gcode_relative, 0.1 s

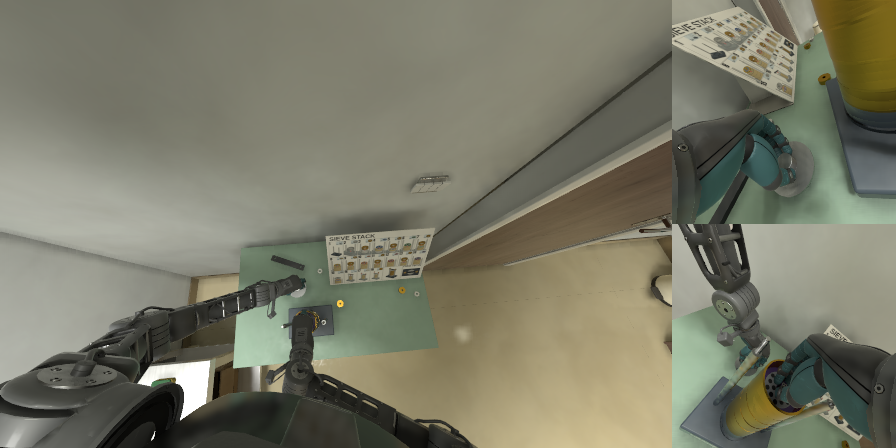R 145 110 1001, 8 -2 -100, 94 33 7, 4, tips 14 38 124, 24 54 125, 6 61 126, -10 43 56. L 263 209 807, 1 0 -100, -70 71 -1, 20, tips 15 -30 124, 24 -64 125, 7 -66 125, -10 -40 60. Base. Head 14 69. Camera 214 14 1847, 35 9 -93, 25 -97 0

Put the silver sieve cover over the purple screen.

T1 G91 G1 X0.0 Y0.0 Z0.0 A0.0 B0.0 C0.0 S12.2
T1 M100 (thumb) 0.0 -2.5 0.2
T1 M100 (index) 0.2 1.5 0.3
T1 M100 (middle) -0.1 2.6 0.2
T2 G91 G1 X0.0 Y0.0 Z0.0 A0.0 B0.0 C0.0 S5.3
T2 M100 (ring) 0.0 -1.0 -1.7
